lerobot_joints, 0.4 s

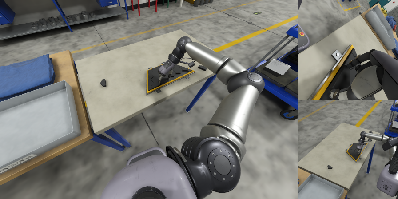R joints 103 66 77 84 -48 -85 -83, 465 -252 36, 0 0 -100, -16 99 0, 34, tips 13 7 104, 13 70 105, 5 38 53, -9 35 47. Torso joints 675. Base. Head -21 58. Camera 115 -27 473, 50 -19 -85, -36 -93 0
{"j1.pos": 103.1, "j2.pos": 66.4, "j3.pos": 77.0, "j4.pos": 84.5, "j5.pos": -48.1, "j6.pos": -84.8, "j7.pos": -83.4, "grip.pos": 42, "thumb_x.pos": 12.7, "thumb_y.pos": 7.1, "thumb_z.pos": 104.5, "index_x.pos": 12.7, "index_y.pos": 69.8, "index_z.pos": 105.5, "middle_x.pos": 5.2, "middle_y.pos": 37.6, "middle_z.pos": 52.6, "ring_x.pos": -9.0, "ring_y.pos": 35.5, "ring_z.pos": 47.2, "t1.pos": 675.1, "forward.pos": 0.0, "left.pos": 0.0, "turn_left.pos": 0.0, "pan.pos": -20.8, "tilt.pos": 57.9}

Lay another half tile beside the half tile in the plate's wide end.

{"j1.pos": 102.9, "j2.pos": 66.0, "j3.pos": 76.8, "j4.pos": 84.1, "j5.pos": -48.1, "j6.pos": -84.5, "j7.pos": -83.5, "grip.pos": 47, "thumb_x.pos": 12.6, "thumb_y.pos": 4.1, "thumb_z.pos": 104.4, "index_x.pos": 12.7, "index_y.pos": 73.1, "index_z.pos": 105.4, "middle_x.pos": 5.2, "middle_y.pos": 37.6, "middle_z.pos": 52.5, "ring_x.pos": -9.0, "ring_y.pos": 35.5, "ring_z.pos": 47.2, "t1.pos": 675.1, "forward.pos": -0.1, "left.pos": 0.1, "turn_left.pos": 0.0, "pan.pos": -20.7, "tilt.pos": 57.8}
